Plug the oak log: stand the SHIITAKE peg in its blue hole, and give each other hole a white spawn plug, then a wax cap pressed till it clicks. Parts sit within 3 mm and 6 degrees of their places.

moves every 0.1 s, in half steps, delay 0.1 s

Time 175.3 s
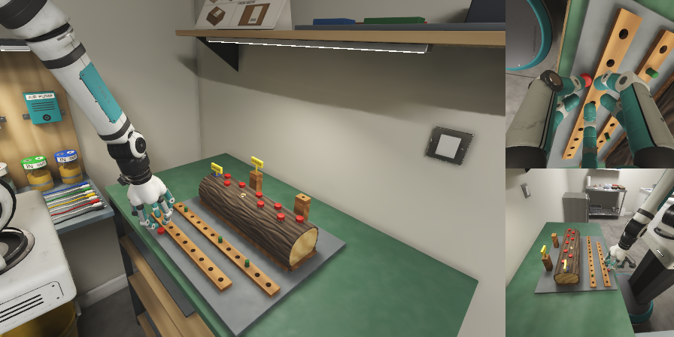C526 R436620410515598514598483510030t500477647i522493646m514519647r487518646l478493647e405471355

R501534498t500502500i499501500m499498500r501499500l502501500
R500520496t500505500i496502500m497496500r503496500l505502500
R500508496t500505500m497496500
Rt500505500i496502500m497496500r503496500l505502500
Rt500504500i496502500m497495500r503497500l504501500
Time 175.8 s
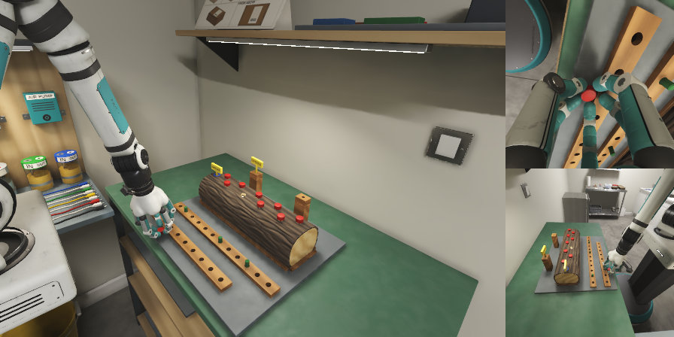C526 R437628410516598514598483510023t500481647i519494646m512517647r489516647l482494647e409474362

Rt500502499i497501499m497496498r502498499l503501499
Rt500502498r502498498l503501498
R498500495
R502484496m499499499
R509466500i498500499r500497499
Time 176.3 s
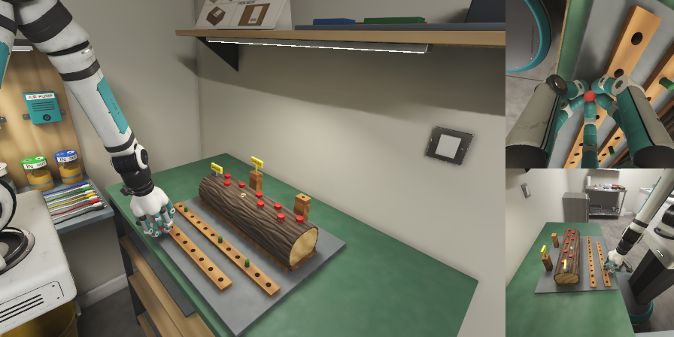C526 R437628410516598514598483510018t500484646i517495646m510514646r491514646l485495646e409474362

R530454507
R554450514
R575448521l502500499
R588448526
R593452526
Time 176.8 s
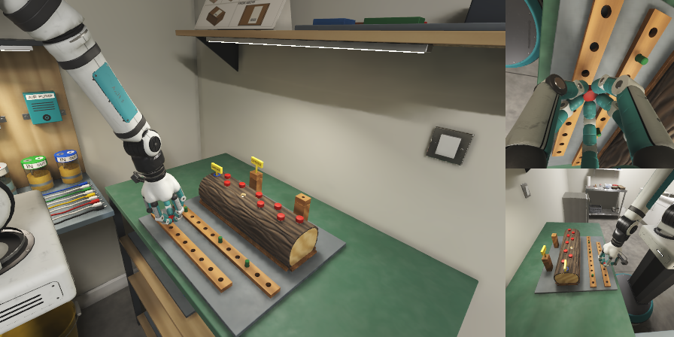C526 R448617413515598514598483510018t500484646i516495646m510514646r490514646l485495646e408471355

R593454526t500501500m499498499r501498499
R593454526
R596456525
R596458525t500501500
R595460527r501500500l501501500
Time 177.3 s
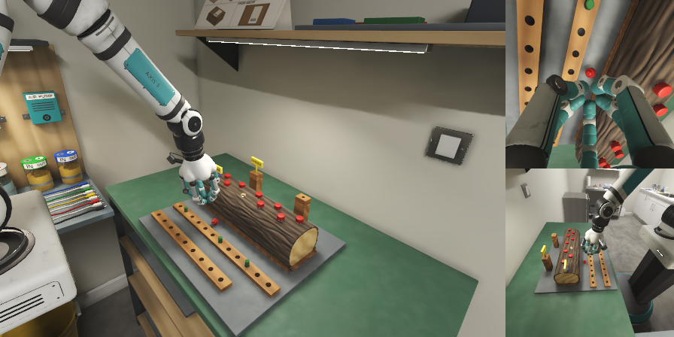C526 R473604421515598514598484510015t500484646i515495645m509512645r491512645l486495645e415473355

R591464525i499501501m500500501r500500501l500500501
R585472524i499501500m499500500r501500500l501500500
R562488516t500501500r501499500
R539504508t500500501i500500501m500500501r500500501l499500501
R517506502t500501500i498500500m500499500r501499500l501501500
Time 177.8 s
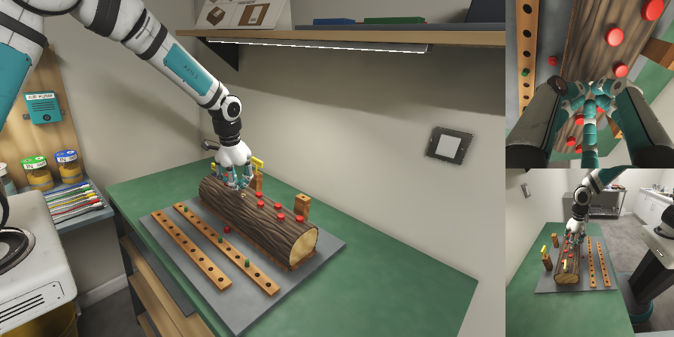C526 R496597428515598514598484510014t500485646i514496646m509512645r491512646l487495646e425479360

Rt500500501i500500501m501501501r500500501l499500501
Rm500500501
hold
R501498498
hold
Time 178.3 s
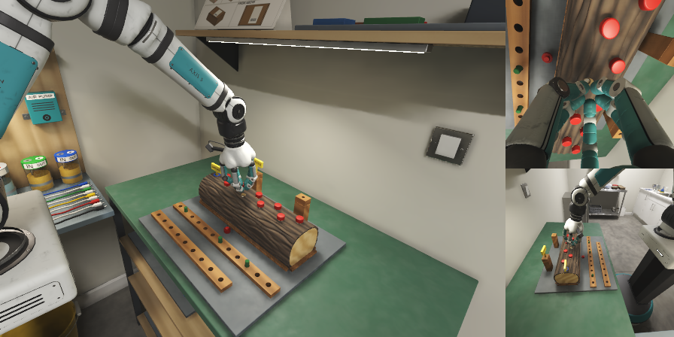C526 R498598428515598514598483510014t500485647i514495647m509513647r491512647l486495647e427480361

hold
R499488497
R499478497t500499500i501500500r499501500l499500500
R497474496t500495500i504499500m502503500r497504500l496499500
R493476492500498500500t500492500i507498500m504506500r495506500l493498500
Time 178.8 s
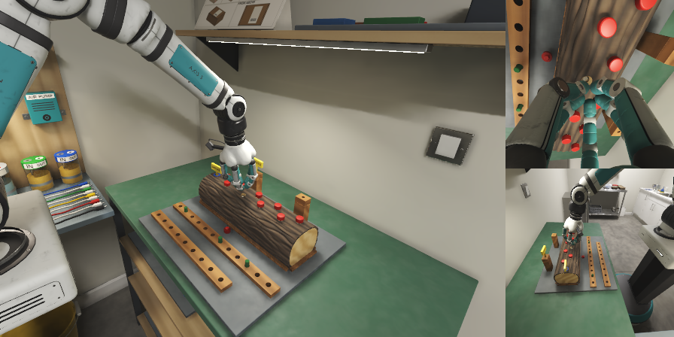C526 R498596428515598514598483510014t500485647i514495647m509513647r491512647l486495647e426479361

R486486488499494502500t500490500i510497500m506508500r494508500l490497500
R477496483496492503500t500489500i511496500m507510500r493509500l489496500
R469504478496488503500t500489499i512496500m507510500r493510500l488496500
R464510474495484504500t500489499i512496500m508510500r493510500l488496500
R464514474495482504500t500489500i512496500m507510500r493510500l488496500
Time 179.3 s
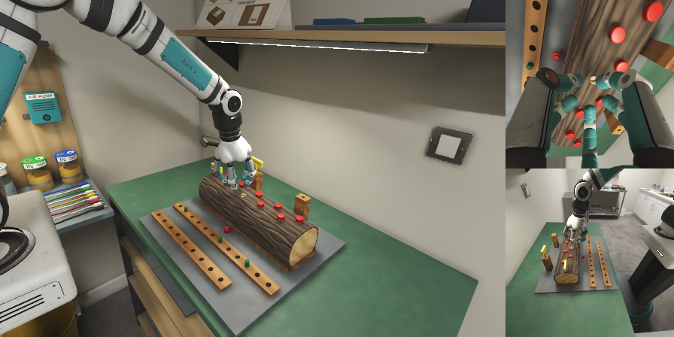C526 R494593425513598513597485516040t500471647i527492646m516523647r484522647l474491646e423477358

R464518474495480504500t500488500i512496500m507510500r493510500l488496500
R466520474494480506500t500488500i512496500m507510500r493510500l488496500
R470520476494480506500t500489500i511496500m507510500r493510500l488496500
R470520479495480504500t500489500i511496500m507510500r493510500l489496500
R470522479494480503500t500489500i511496500m507510500r493510500l489496500
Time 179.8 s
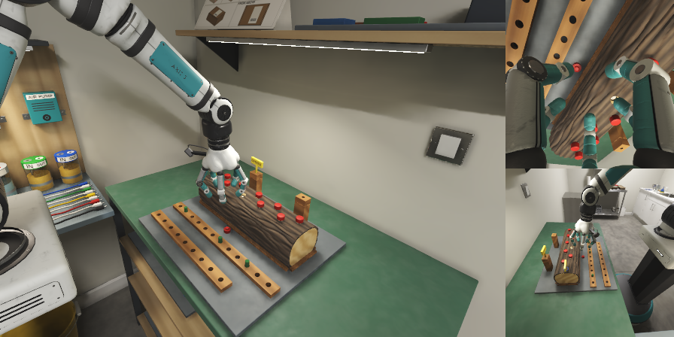C526 R484599419507599510593490534076t500453646i544486647m527537647r473537647l456486646e421475356

R472522480493480505500t500489500i512496500m507510500r493510500l489496500
R474524481494480506500t500489500i512496500m507510500r493510500l488496500
R475528479495480504500t500489500i511496500m507510500r493510500l488496500
R475532479495480504500t500488500i511497500m507510500r493510500l489497500
R476536482494480506500t500488500i511497500m507509500r493510500l489497500
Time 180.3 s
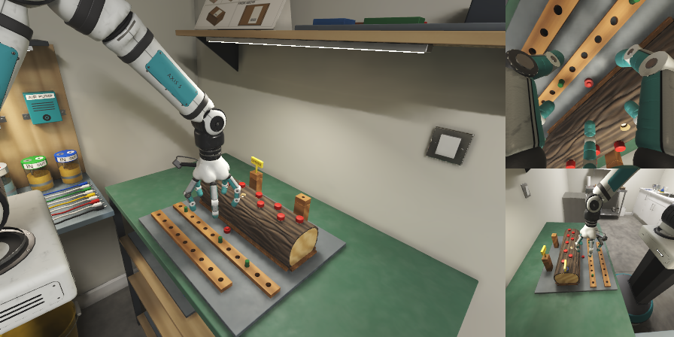C526 R476606414501600505585496552111t500436647i561480647m537552647r463551647l439480647e421476357

R479542484493480505500t500488500i511497500m507509500r493510500l489497500
R486544488495482504500t500490500i510497500m507509500r493509500l489497500
R492542493496486503500
R496532495497492501500
R497522496500496500500l499499500
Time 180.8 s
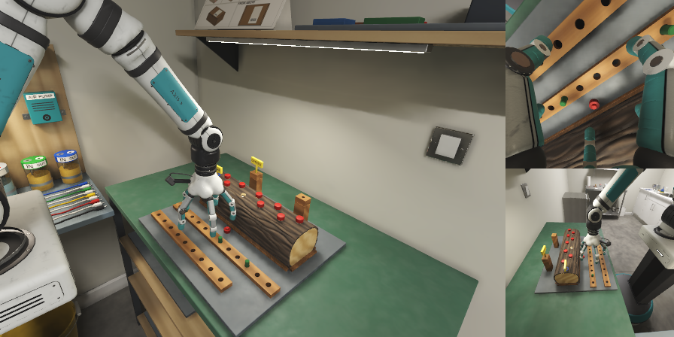C526 R472617411497600500575502566145t500419647i576476647m547565647r453565647l423476647e425479362

R499512497
R499504497500500500500
R501498498
hold
hold
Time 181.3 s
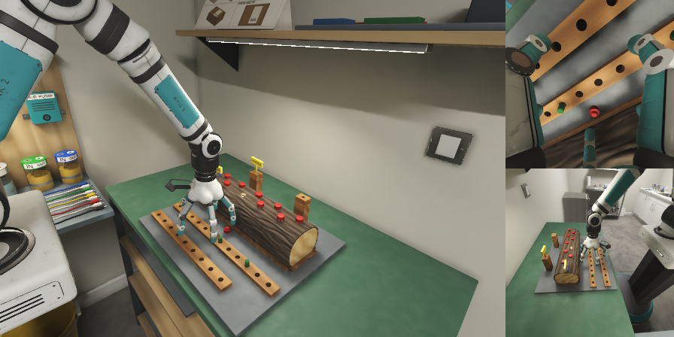C526 R471621411497600500574503567147t500418647i577475647m548566647r452566647l422475647e427481364

hold
R499512497
R498526499
R500528500
R498520499
R494510499
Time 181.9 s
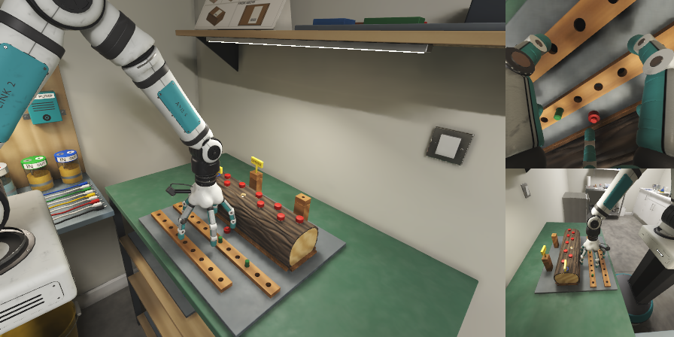C526 R471625411496600499574503567147t500418647i577475647m548566647r452566647l422475647e429483366

R486502501
R477498504
R471498507
R468498508
R466498508
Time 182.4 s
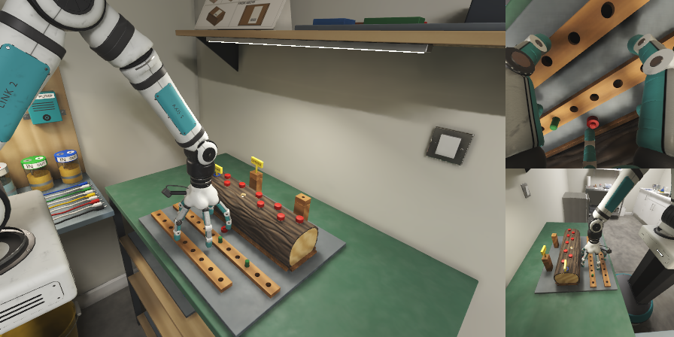C526 R467626412497600500574503567147t500418647i577475647m548566647r452566647l422475647e428483367

R467498507
R471498507
R483498502
R494498499
hold
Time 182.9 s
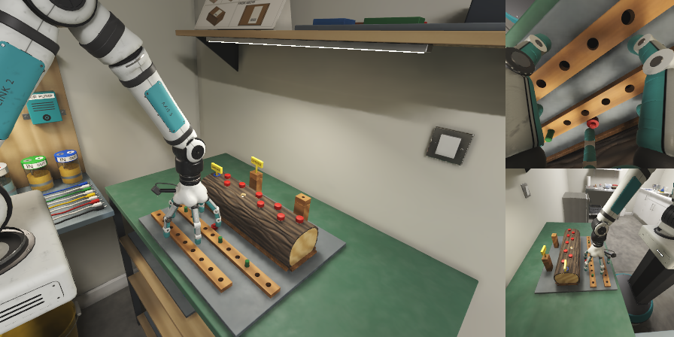C526 R459626415497600499574503567147t500418647i577475647m548566647r452566647l422475647e424481368

hold
R495498502
R486498508
R474498518
R465498526
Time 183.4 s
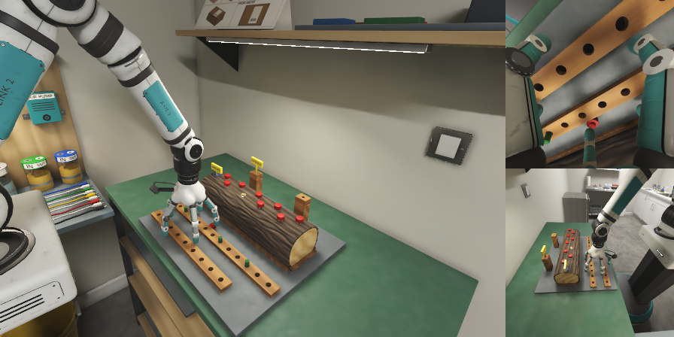C526 R457626417497600500574503567147t500418647i577475647m548566647r452566647l422475647e423481368

R460498535
R457500540
R455502541r506495502
R457502540r505494502
R459498541r503496501
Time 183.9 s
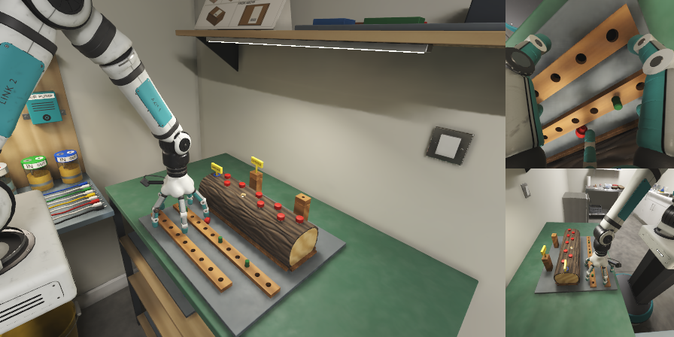C526 R446626427497600499574503567148t500418647i577475647m548566647r452567647l422475647e418482373

R459498541r500499500
R458498543
R458498543r499501500
R461498542
R462498541
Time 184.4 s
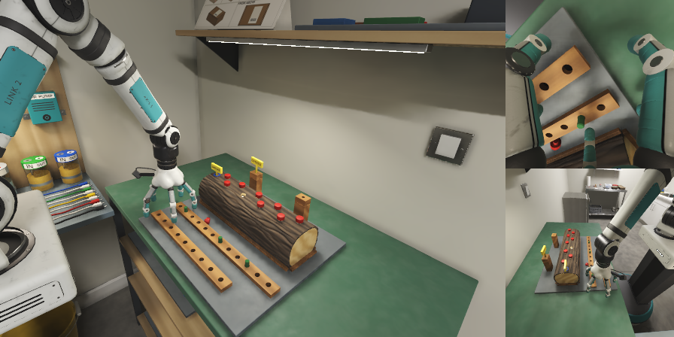C526 R435626440497600499574503567147t500419647i577475647m548566647r452566647l422475647e414485379

R464498537
R469498531
R481498517
hold
hold
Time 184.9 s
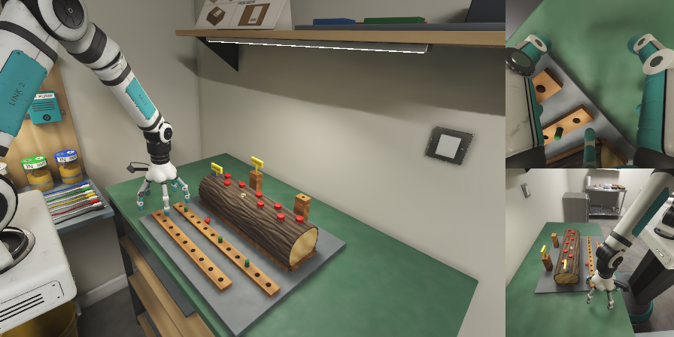C526 R428626448497600499574503567147t500419647i577475647m548566647r452566647l422475647e410487384

hold
hold
R499478497t500502500i499500500l501500500
R503460495t500505500i496501500m498497500r502497500l504502500
R518458480501500503500m496494500
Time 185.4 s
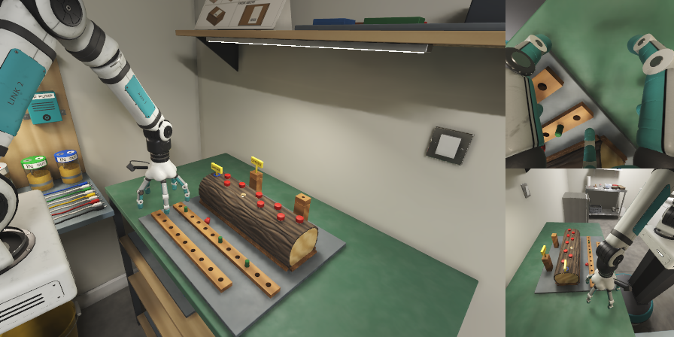C526 R428624448497600500574503567146t500420647i576475647m548566647r452566647l423475647e410486383

R535464462502500505500t500503500i497501500m498497500l504501500
R556472444505500507500t500502500i497501500m498497500r502497500l504501500
R568478430506500510500i497501500m498497500l504501500
R575484422505500512500t500502500r502497500
R575490422505500512500t500501500i501500500m501501500r500501500l500500499
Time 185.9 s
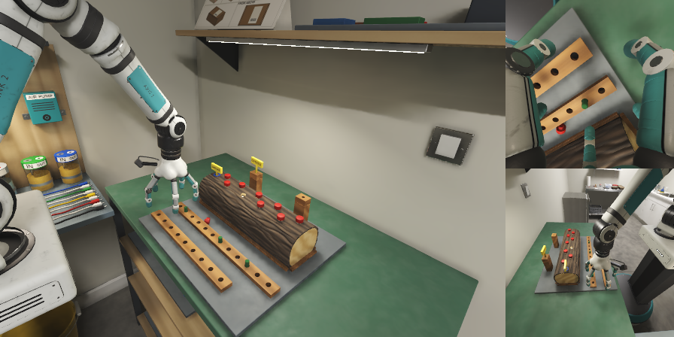C526 R441616435490599503574505567134t500425647i571477647m544560647r455561647l429477647e414480372

R573496426504500509500t500502500i495502500m498497500r503496500l506502500
R567502432502500508500t500499500i500500499m500500499r500500499l501500500
R549514449502500505500t500501500i499500500m500500499r500499500l502501501
R528522470501500503500t500506501i493502501m496495501r504494501l506502501
R512514486t500501500i500499500m499500500r500499500l499500500
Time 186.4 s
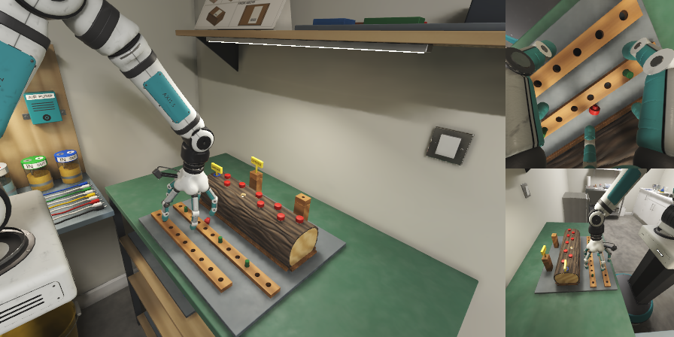C526 R457617419482598507573509568131t500426647i569478647m543559647r456560647l432478647e423479364

Ri501500500m500501500
Rm502502499
hold
R499502497r500501500
R501520498
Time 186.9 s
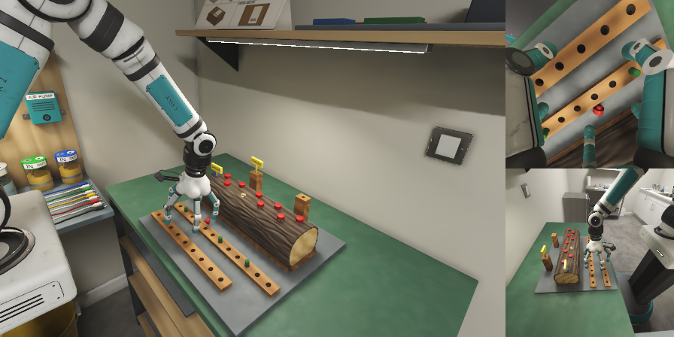C526 R458619418482598507573509568129t500427647i569478647m543559646r457558647l431478647e425480364

R501536498
R501536498
R498526499
R494512503
R489502508
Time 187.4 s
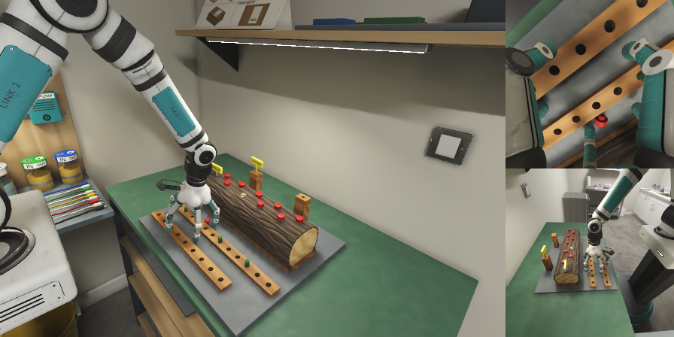C526 R458627418482598506573509568130t500427647i569478647m543559646r457559647l431478647e428483368

R486498513
R483498518
R479498521
R479498521
R479498518
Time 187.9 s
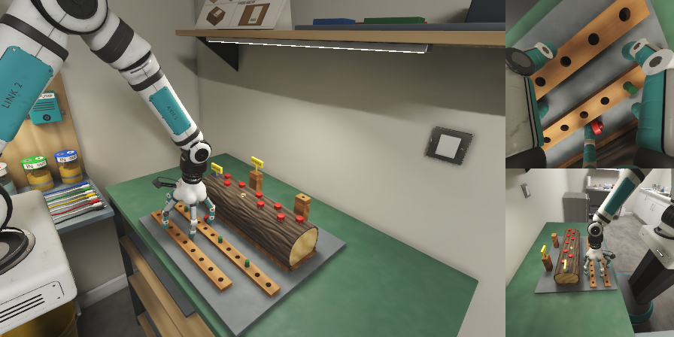C526 R453627423482598506573509568130t500427647i569478647m543559646r457559647l431478647e426484370

R479498518
R480498519
R483498518
R490498510
hold
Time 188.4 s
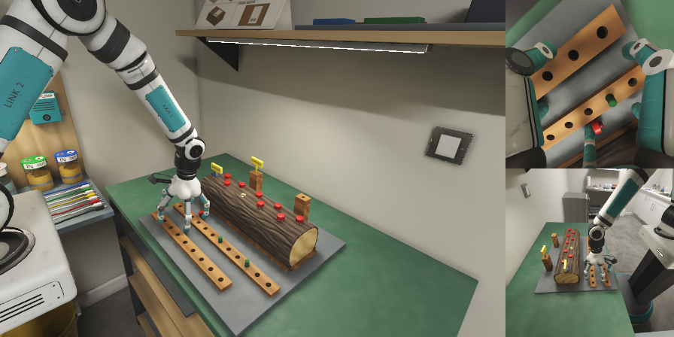C526 R448627429482598506573509568130t500427647i569478647m543559646r457559647l431478647e424484373

R499498497
hold
hold
hold
R501490494
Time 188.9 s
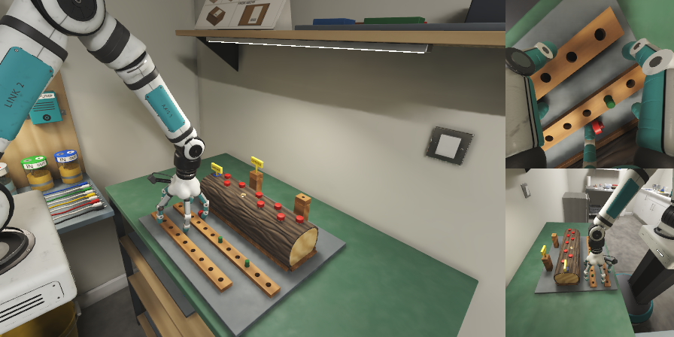C526 R448627429482598507573509568130t500427647i569478647m543559646r457559647l431478647e424485373

R503482490
R500480496
R496484503
R492486510
R491488513
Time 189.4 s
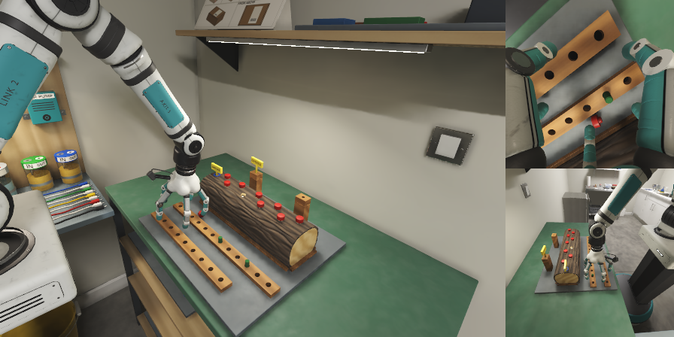C526 R448623429482598507573509568130t500427647i569478647m543559646r457559647l431478647e423483371

R490494515
R491498516
R490500518
R490502515
R493500508
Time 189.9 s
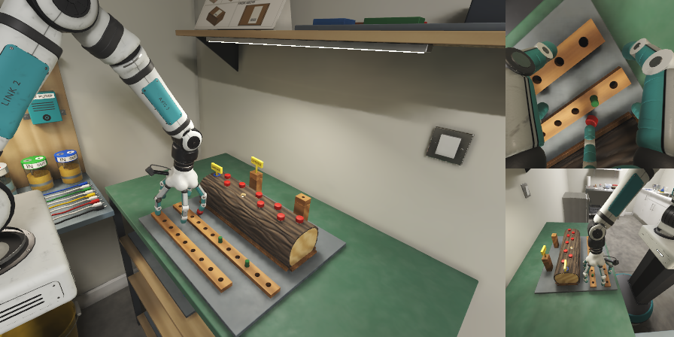C526 R445622434482598506573509568130t500427647i569478647m543559646r457559647l431478647e421483373

R497496501
R499484497
R499474497
R499480497
hold
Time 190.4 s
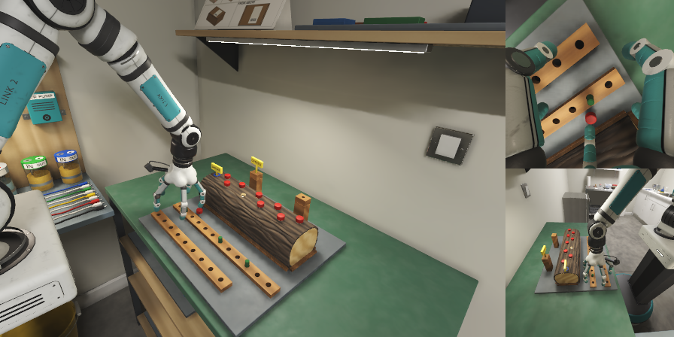C526 R445619435482598507573509568130t500427647i569478647m543559646r457559647l431478647e420482373

R501498498
hold
hold
hold
R508502486
R514510475
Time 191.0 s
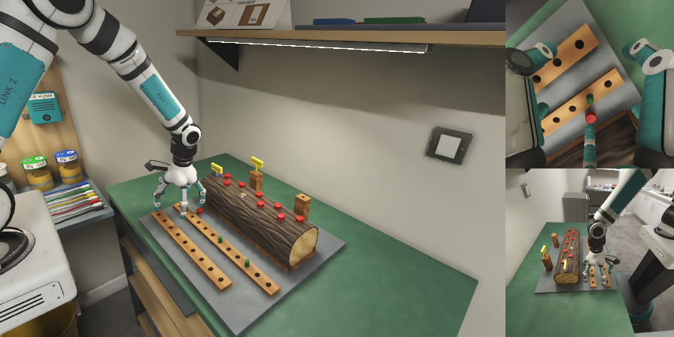C526 R445619435482598507573509568130t500427647i569478647m543559646r457559647l431478647e420482372

R513520477
R508530486
R501528494
R498522499
R496510503
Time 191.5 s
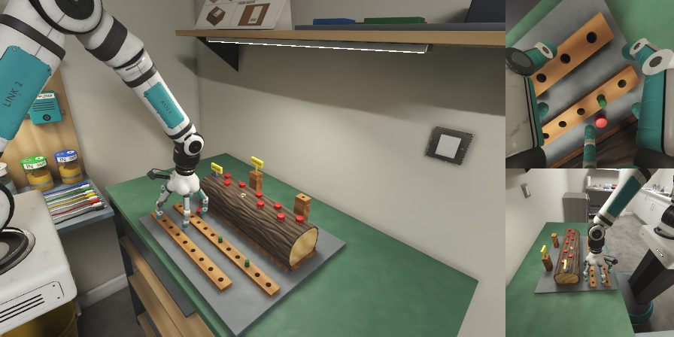C526 R447625431482598506573509568130t500427647i569478647m543559646r457559647l431478647e423484374

R493502508
R487498516
R484498521
R482498524
R481498526
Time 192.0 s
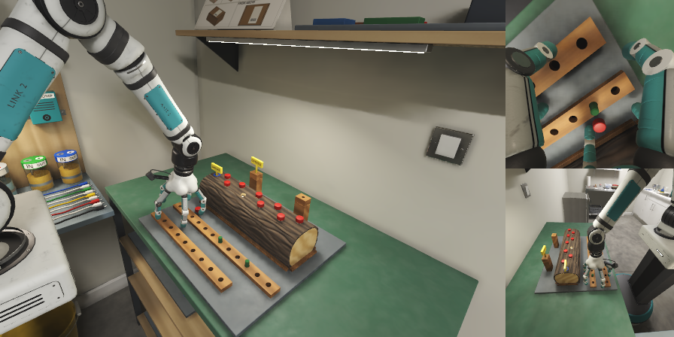C526 R445627435482598506573509568130t500427647i569478647m543559646r457559647l431478647e422486376

R479498525
R483498523
R489498512
R496498503
hold
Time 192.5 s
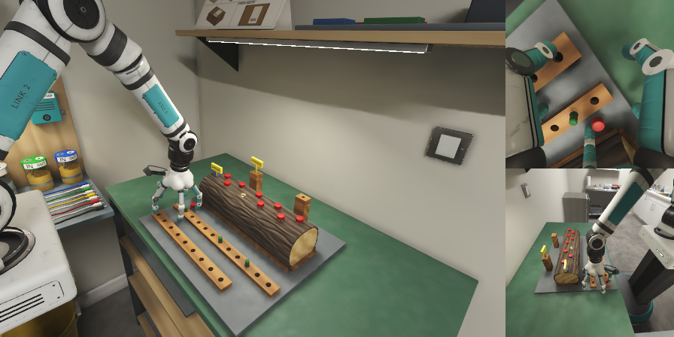C526 R440627441482598506573509568130t500427647i569478647m543559646r457559647l431478647e420487379

hold
R498498492
R492498489
R488498500
R484498516
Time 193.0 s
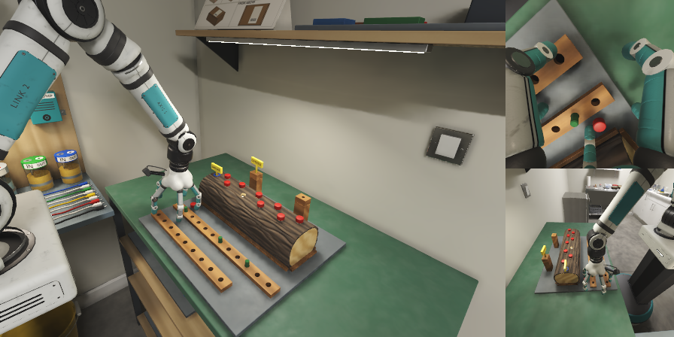C526 R440627441482598507573509568130t500427647i569478647m543559646r457559647l431478647e420487379

R485498524
R487498523
R492498514
R496498503
hold
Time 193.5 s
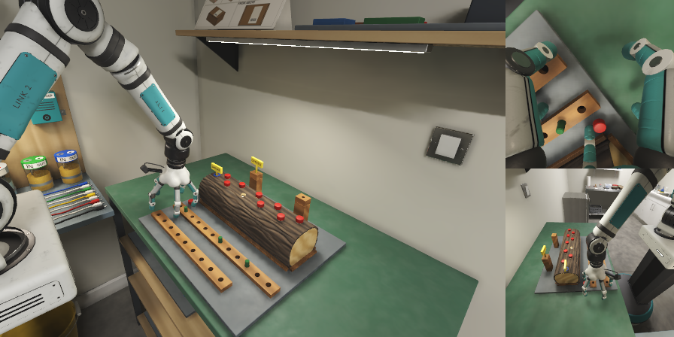C526 R436627446482598506573509568130t500427647i569478647m543559646r457559647l431478647e418488382

hold
R496498500
R493498505
R490498515
R488498521
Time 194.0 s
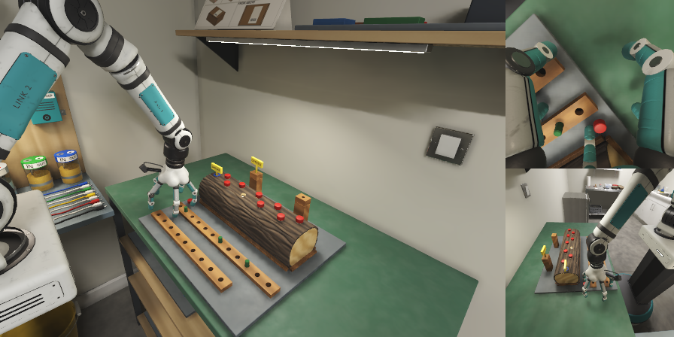C526 R435627447482598507573509568130t500427647i569478647m543559646r457559647l431478647e418488382

R491498516
R495496504
R499484497
R502474496
R503468495
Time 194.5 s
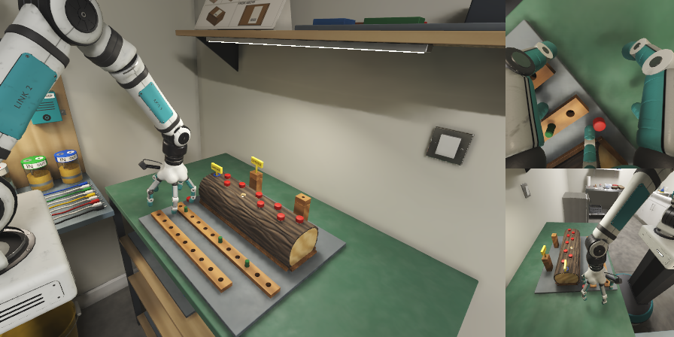C526 R434625450482598507573509568130t500427647i569478647m543559646r457559647l431478647e417489383

R501470494
R500480496
hold
hold
R501494498t500502500i499500500m498498501r501499500l501500500
R501488498t500506500i496501500m496495501r503496500l505501500
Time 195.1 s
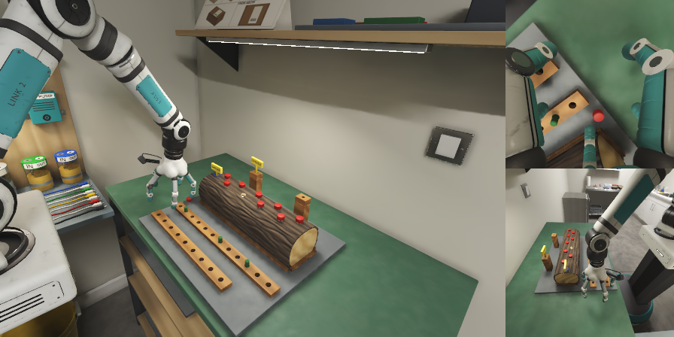C526 R434620450482598507573509568130t500427647i569478647m543559646r457559647l431478647e416486380

R501486498501498498500t500509500i493502500m494493500r505493500l508502500
R501486498500494496500t500510500i490503500m494491500r506491500l510503500
R503486499498492495500t500508500i490503500m494491500r507491500l511504500
R506488501498492492500t500505500i489503500m494491500r507491500l511504500
R510490503498492492500t500504500i489503500m493491500r507491500l511504500
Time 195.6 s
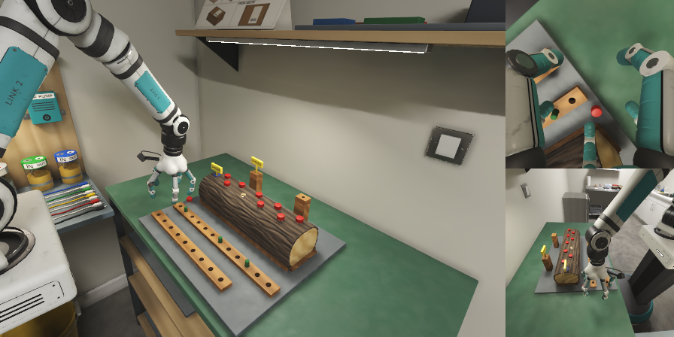C526 R434617450484599506571508570108t500438647i560481647m536550647r463550647l441481647e415485379

R510490503498492492500t500505500i489504500m493491500r507490500l511504500
R510492503498490492500t500506500i489504500m493490500r507490500l511504500
R508494502498488492500t500508500i489504500m493490500r507490500l511504500
R508494502499490490500t500510500i489504500m493490500r507490500l512504500
R510494503499490490500t500511500i489504500m493490500r507490500l512504500
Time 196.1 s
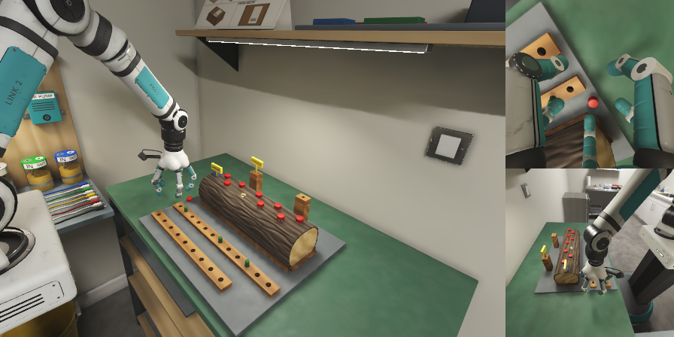C526 R437615451491600502565504576080t500446647i544486647m526536647r474537647l457486647e414485379

R511494504499490490500t500511500i488504500m493490500r507490500l512503500
R511496504496490491500t500511500i488504500m493490500r507490500l511503500
R510498503496490491500t500511500i488504500r507490500
R510498503499488490500t500511499i494502499m496495499r503495499l506502499
R512496502499488490500t500511499i495501499m497496499r503496499l505502499
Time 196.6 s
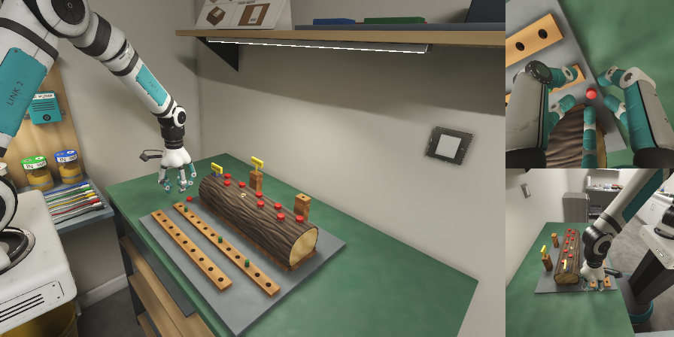C526 R440615453500600499557501582045t500463647i527491647m516522647r484523647l473491647e413486381

R514496503498490492500t500504499m499498499l502501499
R518500505499492493500t500502499i492502498m496494498r504494498l506502498
R521502507498494495500t500500501i499500500m499499500r500500501l501500500
R523504508t500503501r500501501
R522508505r499502501
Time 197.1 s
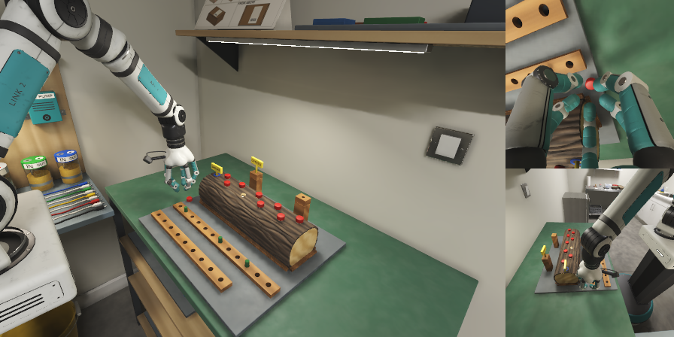C526 R445615455507600497550498587030t500472646i519493646m513517646r488517646l479493645e413487383

R515512501t500501499i500501500m499500500r501499499l501500500
R508514502t500505497i493502497m496495497r504494496l507502497
R504512500t500502500i501500500m501501500r499500500l500500501
R501510498t500502499i498500499m499498499r501499499l501501499
Rt500504499i495502498m497495498r503495498l505502498
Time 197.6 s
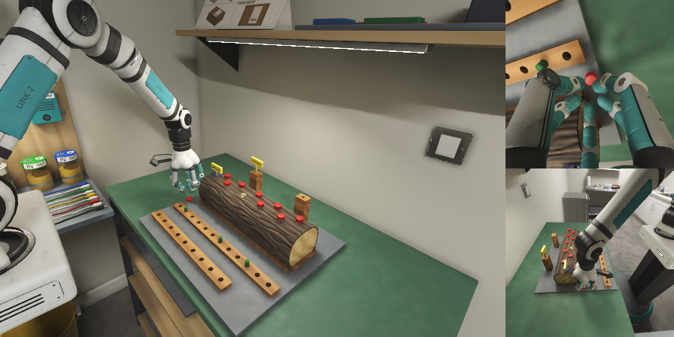C526 R449619456508600497550499587024t500477645i518494645m511516645r489515644l482494645e415490385

Rt500509496i488504494m493490494r508490494l512504493
Ri489504494m493491494
Rt500496503i507498504m505507504r495507504l492498504
R501502498t500493504
R501518498501500498500
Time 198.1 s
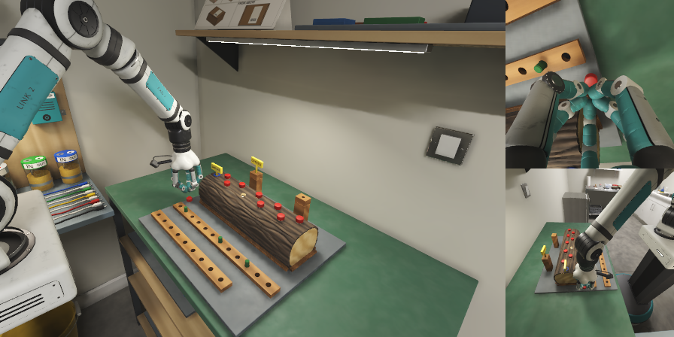C526 R448619456508600497550499587011t500484643i511496642m507510642r493510642l489496641e415490386

R500536496
R500540496i502499500m501501500
R499534497t500502500i498501500m499498500r501498500l502500500
R499518497t500505500i494502500m497496500r503496500l505501500
R499506497i495502500m497496500l506501500
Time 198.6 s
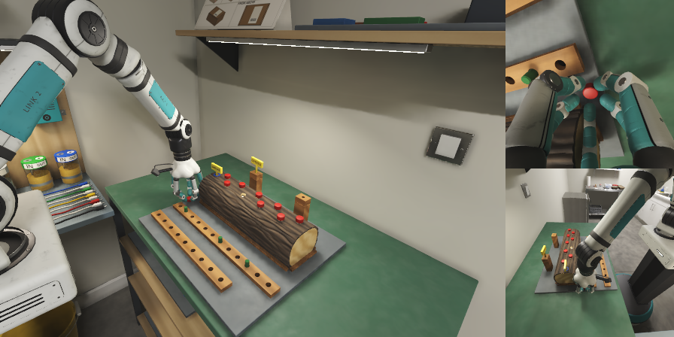C526 R449628456508600497550498587029t500477647i521493647m513518647r487518647l478493647e417494389

Rt500505500i495502500m497496500r503496500l506502500
Rt500502499i496501498m498497498r502497498l503501498
Rt500504498i492502496m496494496r504494496l507502496
Rt500507496i488504493m493491494r507491494l511504493
R499496497i488504493m493491494r507491494
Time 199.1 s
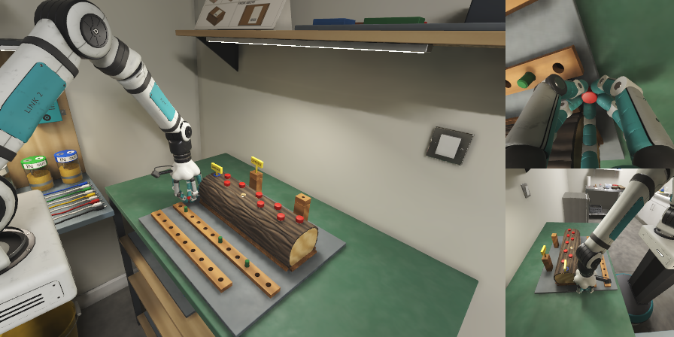C526 R449629456508600497550498587018t500483646i515495647m510513646r490514646l484494646e417495390

R496482498l511504494
R491466495504500497500m494492495
R482454488509500491500
R479446477513500484500
R506442460517500482500
